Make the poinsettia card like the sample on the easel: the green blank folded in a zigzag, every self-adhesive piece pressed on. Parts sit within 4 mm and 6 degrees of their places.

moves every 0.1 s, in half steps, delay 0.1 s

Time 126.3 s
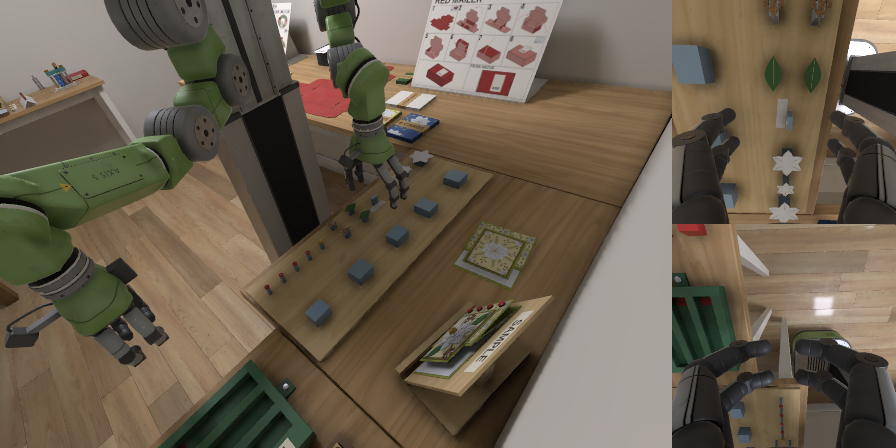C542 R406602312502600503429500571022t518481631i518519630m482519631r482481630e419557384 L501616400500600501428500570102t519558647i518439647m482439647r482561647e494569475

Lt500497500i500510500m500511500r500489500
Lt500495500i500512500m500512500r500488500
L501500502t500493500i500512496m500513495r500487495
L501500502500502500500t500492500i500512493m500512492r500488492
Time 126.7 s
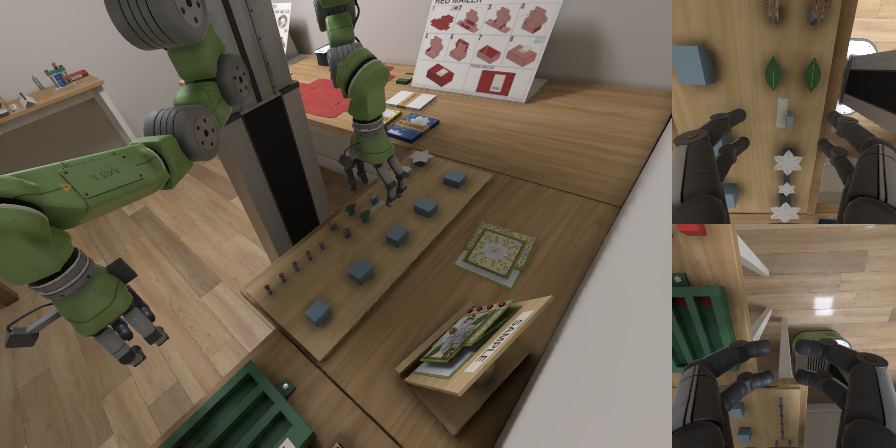C542 R406602312502600503429500571022t518481631i518519630m482519631r482481630e419557384 L501615400500600501429500570085t519553647i518452647m482453647r482547647e494569475

Lt500492499i500512486m500512485r500488485
Lt500492496i500512487m500511488r500489488
L500498500498502501500t500492493i500511491m500510492r500489492
Lt500491490i500510496m500510497r500489497
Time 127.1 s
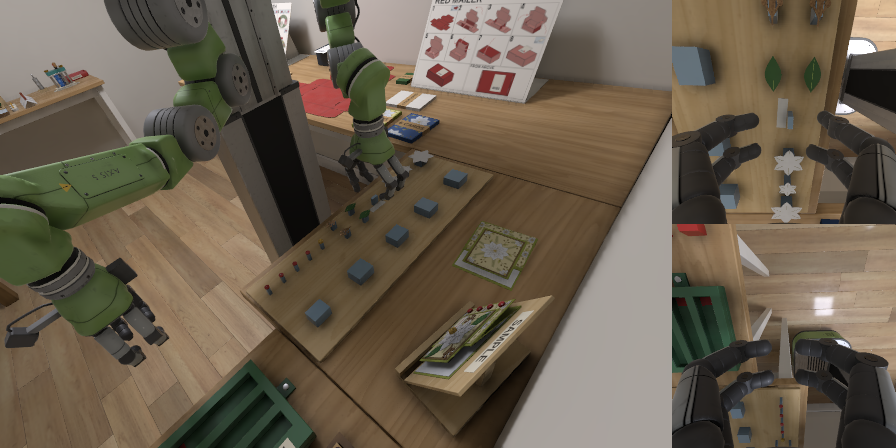C542 R406602312502600503429500571022t518481631i518519630m482519631r482481630e419557384 L501616400500600501430499571058t519543645i518468633m482469632r482531632e494569474

Lt500488487i500509499m500506499r500494499
L501500502500502500500t500489490i500506499m500506499r500494499
Lt500491495i500504500m500504500
L501500502499502498500t500494499r500497500
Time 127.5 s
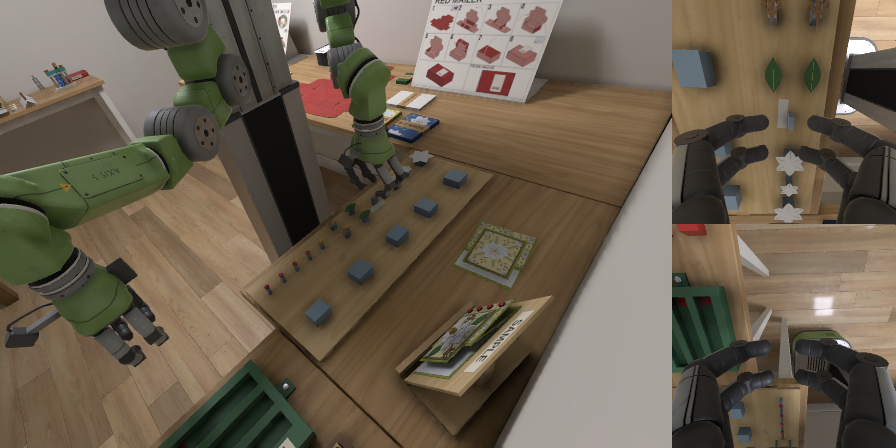C542 R406602312502600503429500571022t518481631i518519630m482519631r482481630e419557384 L501616400500600500431499572035t519529631i518478631m482476631r482523631e494569474

Lt500495500
L498498501500502500500t500496499r500501500
Lt500495499i500503499m500503499r500497499
L501500502500502500500t500497500i500501500m500501500r500499500
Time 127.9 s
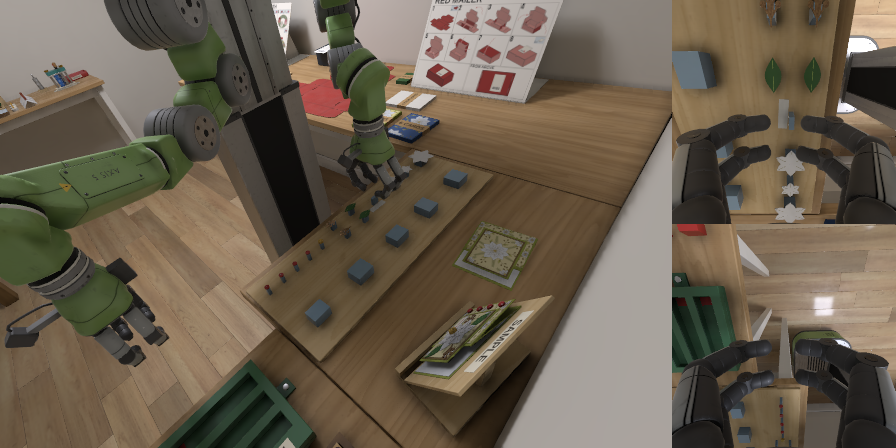C542 R406602312502600503429500571022t518481631i518519630m482519631r482481630e419557384 L501615399500600500432500573028t519523631i518479631m482479631r482521630e494569474

Lt500499500i500503499m500503499r500496499
Li500499500m500499500r500501500
L500498500498502501500
hold
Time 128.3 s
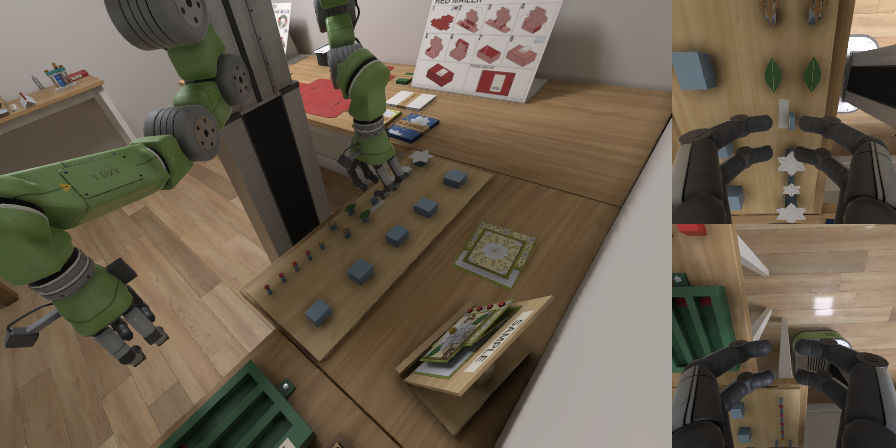C542 R406602312502600503429500571022t518481631i518519630m482519631r482481630e419557384 L501616399500600500432500574025t519521630i518480630m482480630r482519630e494570474

hold
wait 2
L501500502500502500500
hold
hold
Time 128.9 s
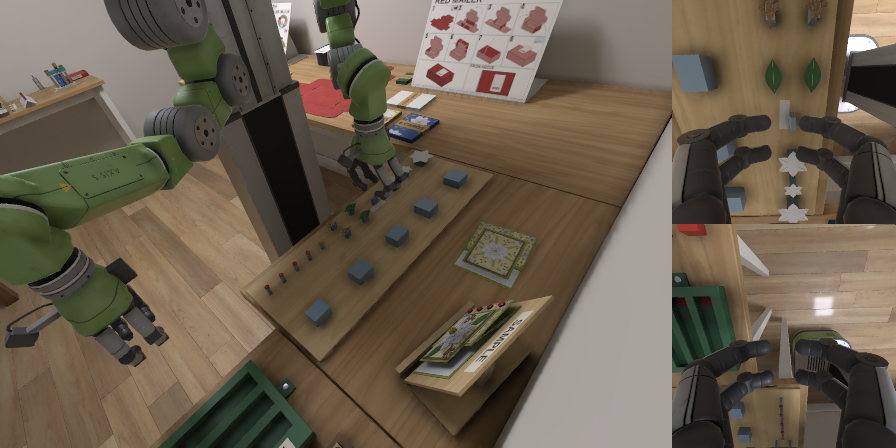C542 R406602312502600503429500571022t518481631i518519630m482519631r482481630e419557384 L501616399500600500433500575026t519521630i518479630m482479630r482521630e494570474

hold
L499506503
L499512503
L501516502
L501516502
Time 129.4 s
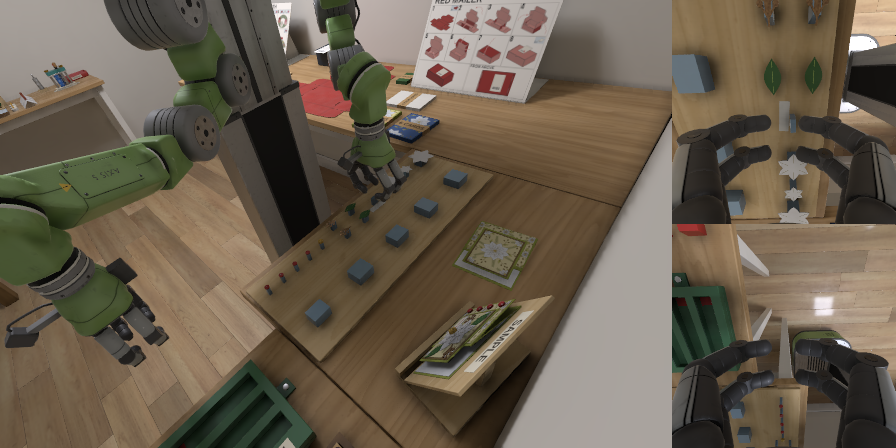C542 R406602312502600503429500571022t518481631i518519630m482519631r482481630e419557384 L501617399500600500433500575026t519521630i518479630m482479630r482521630e494570474

L501514502
L499512503
hold
hold
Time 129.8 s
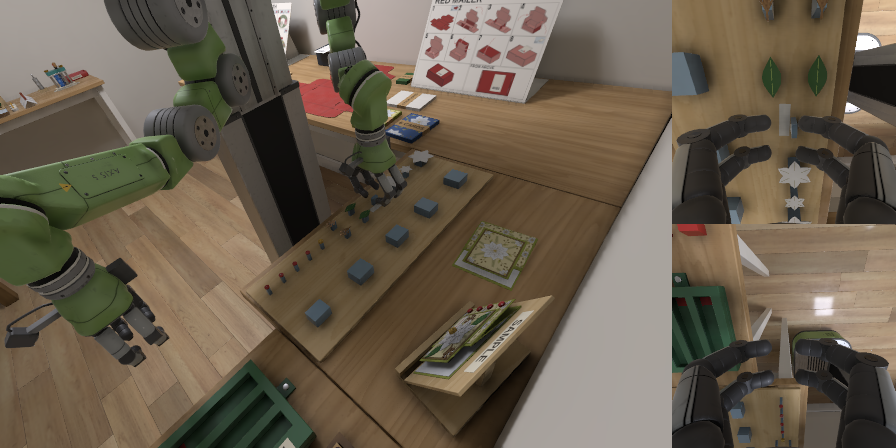C542 R406602312502600503429500571022t518481631i518519630m482519631r482481630e419557384 L501621399500600500433500575026t519521630i518479630m482479630r482521630e494572474

L501512502
L501524502
L501528502
L499524503500502500500
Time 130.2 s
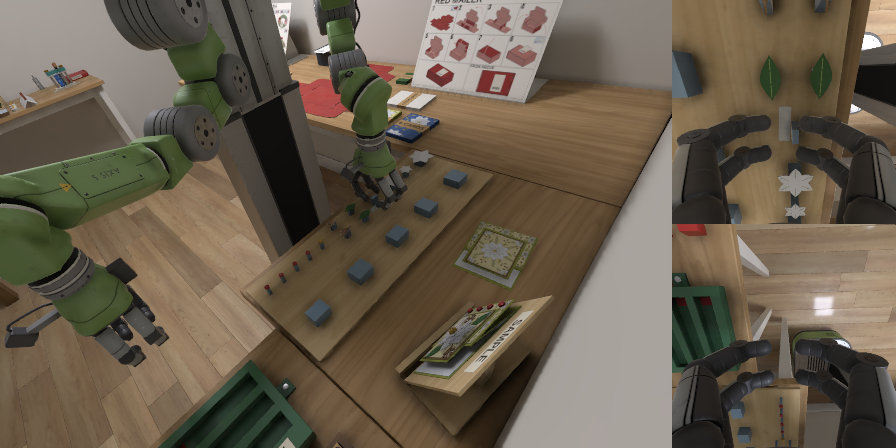C542 R406602312502600503429500571022t518481631i518519630m482519631r482481630e419557384 L502624399500600500433500575026t519521630i518479630m482479630r482521630e494573475

L499518503
L499512503
hold
hold
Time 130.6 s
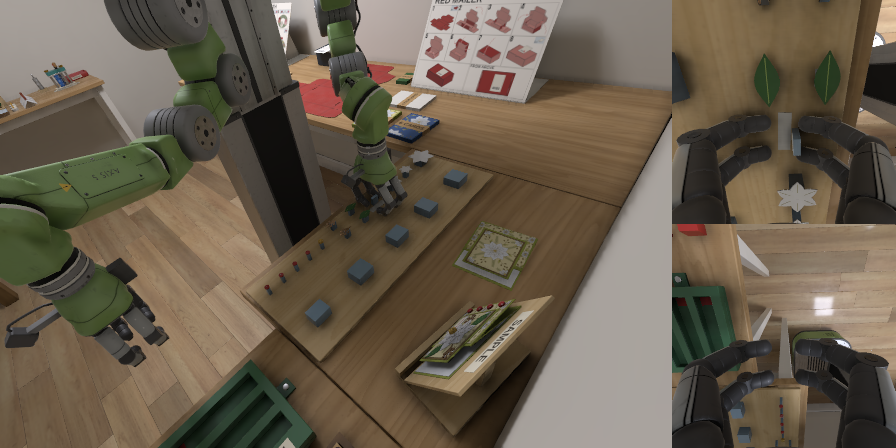C542 R406602312502600503429500571022t518481631i518519630m482519631r482481630e419557384 L501627399500600500434500575026t519521630i518479630m482479630r482521630e494575475

L501502502
hold
hold
Lr500500501
Lt500499501i500499501m500499501
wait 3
Lt500497500i500502500m500502500r500497500
Lt500495500i500505500m500505500r500495500
hold
Lt500496500i500505500m500505500r500495500
